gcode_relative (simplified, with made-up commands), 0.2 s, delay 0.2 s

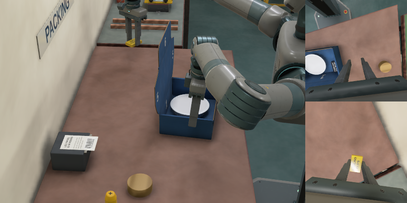R 742 -353 111, 0 0 -100, 86 -51 0, 41. L 385 282 162, 9 0 -100, 0 100 0, 40. Base. Camera 257 1548 1041, 17 -82 -54, -98 -20 0

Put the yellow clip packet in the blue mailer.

T1 G91 G1 X-42.9 Y13.4 Z6.8 A0.1 B0.0 C8.0 S39.0
